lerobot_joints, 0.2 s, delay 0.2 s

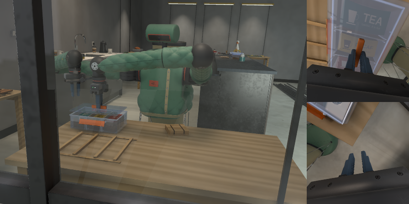R joints 85 87 -69 136 101 -101 5, 480 -437 932, 0 0 -100, 71 -70 0, 20. L joints 108 6 -98 102 -74 81 4, 601 -235 913, 0 0 -100, -100 0 0, 13. Torso joints 483. Base. Camera 1797 309 1271, -95 -21 -25, -22 97 4
{"right_j1.pos": 85.5, "right_j2.pos": 87.3, "right_j3.pos": -69.3, "right_j4.pos": 136.3, "right_j5.pos": 101.1, "right_j6.pos": -101.4, "right_j7.pos": 4.6, "right_grip.pos": 18, "left_j1.pos": 108.1, "left_j2.pos": 6.4, "left_j3.pos": -97.8, "left_j4.pos": 102.3, "left_j5.pos": -73.8, "left_j6.pos": 80.6, "left_j7.pos": 3.7, "left_grip.pos": 12, "t1.pos": 483.0, "forward.pos": 0.0, "left.pos": 0.0, "turn_left.pos": 0.0}

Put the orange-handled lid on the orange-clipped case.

{"right_j1.pos": 85.5, "right_j2.pos": 87.3, "right_j3.pos": -69.3, "right_j4.pos": 136.3, "right_j5.pos": 101.1, "right_j6.pos": -101.4, "right_j7.pos": 4.7, "right_grip.pos": 18, "left_j1.pos": 107.4, "left_j2.pos": 6.3, "left_j3.pos": -98.5, "left_j4.pos": 102.7, "left_j5.pos": -74.9, "left_j6.pos": 79.9, "left_j7.pos": 4.0, "left_grip.pos": 0, "t1.pos": 483.1, "forward.pos": 0.0, "left.pos": 0.0, "turn_left.pos": 0.0}
